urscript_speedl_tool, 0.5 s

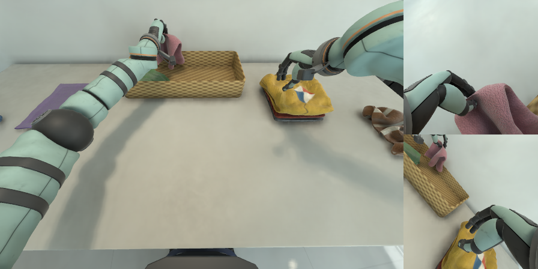R 229 247 357, -2 98 20, -11 -20 97, 24, tips 13 21 105, 18 58 105, 3 58 105. L -143 237 644, 8 54 84, -6 84 -54, 4, tips 9 -35 102, 17 -50 105, 4 -54 106. Base. Head 0 34. Camera 399, 0 81 58, 100 0 0

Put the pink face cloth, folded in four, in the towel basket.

speedl(in_tool([0.000, 0.000, 0.000, 0.00, 0.00, 0.00]), a=5) # right
rq_move(179) # right
set_thumb([0.000, 0.000, 0.000]) # right
set_index([0.000, 0.000, 0.000]) # right
set_middle([0.000, 0.000, 0.000]) # right
speedl(in_tool([-0.005, 0.028, 0.023, -0.02, 0.03, 0.02]), a=5) # left
rq_move(255) # left
set_thumb([0.000, 0.000, 0.000]) # left
set_index([0.000, 0.000, 0.000]) # left
set_middle([0.000, 0.000, 0.000]) # left
set_base([0.000, 0.000, 0.000])
set_head([0.00, 0.00])
